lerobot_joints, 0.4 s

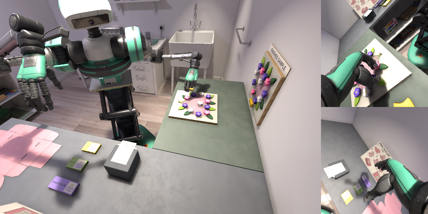R joints 109 40 -72 107 -106 98 -117, 487 -97 390, 0 0 -100, 100 0 0, 96, tips 15 -12 123, 21 106 124, 4 106 125, -13 107 122, -28 104 102. L joints -46 22 73 114 93 -94 -72, 137 516 79, 0 -1 -100, -81 59 -1, 27, tips 15 -26 124, 23 -68 125, 6 -68 125, -10 -40 66, -21 -39 60. Torso joints 282. Base. Camera 961 198 667, -75 10 -65, 19 98 -7
{"right_j1.pos": 109.2, "right_j2.pos": 40.3, "right_j3.pos": -71.7, "right_j4.pos": 107.0, "right_j5.pos": -105.5, "right_j6.pos": 97.9, "right_j7.pos": -117.2, "right_grip.pos": 100, "right_thumb_x.pos": 14.9, "right_thumb_y.pos": -12.0, "right_thumb_z.pos": 123.1, "right_index_x.pos": 21.1, "right_index_y.pos": 105.6, "right_index_z.pos": 124.2, "right_middle_x.pos": 3.9, "right_middle_y.pos": 106.3, "right_middle_z.pos": 125.3, "right_ring_x.pos": -12.5, "right_ring_y.pos": 106.7, "right_ring_z.pos": 121.6, "right_little_x.pos": -28.1, "right_little_y.pos": 104.4, "right_little_z.pos": 102.2, "left_j1.pos": -46.2, "left_j2.pos": 22.0, "left_j3.pos": 72.7, "left_j4.pos": 114.4, "left_j5.pos": 93.4, "left_j6.pos": -93.9, "left_j7.pos": -72.4, "left_grip.pos": 28, "left_thumb_x.pos": 15.1, "left_thumb_y.pos": -25.9, "left_thumb_z.pos": 124.1, "left_index_x.pos": 23.3, "left_index_y.pos": -68.2, "left_index_z.pos": 125.4, "left_middle_x.pos": 6.2, "left_middle_y.pos": -68.3, "left_middle_z.pos": 125.5, "left_ring_x.pos": -10.2, "left_ring_y.pos": -39.8, "left_ring_z.pos": 65.9, "left_little_x.pos": -21.3, "left_little_y.pos": -39.0, "left_little_z.pos": 59.6, "t1.pos": 282.3, "forward.pos": 0.0, "left.pos": 0.0, "turn_left.pos": 0.0}

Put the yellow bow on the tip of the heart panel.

{"right_j1.pos": 109.2, "right_j2.pos": 40.2, "right_j3.pos": -71.7, "right_j4.pos": 106.9, "right_j5.pos": -105.6, "right_j6.pos": 97.9, "right_j7.pos": -117.2, "right_grip.pos": 100, "right_thumb_x.pos": 14.9, "right_thumb_y.pos": -12.0, "right_thumb_z.pos": 123.1, "right_index_x.pos": 21.1, "right_index_y.pos": 105.6, "right_index_z.pos": 124.3, "right_middle_x.pos": 3.9, "right_middle_y.pos": 106.3, "right_middle_z.pos": 125.3, "right_ring_x.pos": -12.6, "right_ring_y.pos": 106.7, "right_ring_z.pos": 121.6, "right_little_x.pos": -28.2, "right_little_y.pos": 104.3, "right_little_z.pos": 102.2, "left_j1.pos": -49.2, "left_j2.pos": 18.6, "left_j3.pos": 78.0, "left_j4.pos": 103.0, "left_j5.pos": 94.9, "left_j6.pos": -98.2, "left_j7.pos": -87.1, "left_grip.pos": 27, "left_thumb_x.pos": 14.9, "left_thumb_y.pos": -25.7, "left_thumb_z.pos": 124.1, "left_index_x.pos": 23.4, "left_index_y.pos": -68.5, "left_index_z.pos": 125.4, "left_middle_x.pos": 6.4, "left_middle_y.pos": -67.0, "left_middle_z.pos": 125.5, "left_ring_x.pos": -10.2, "left_ring_y.pos": -39.8, "left_ring_z.pos": 65.9, "left_little_x.pos": -21.1, "left_little_y.pos": -39.1, "left_little_z.pos": 59.7, "t1.pos": 282.4, "forward.pos": -0.1, "left.pos": 0.1, "turn_left.pos": 0.0}
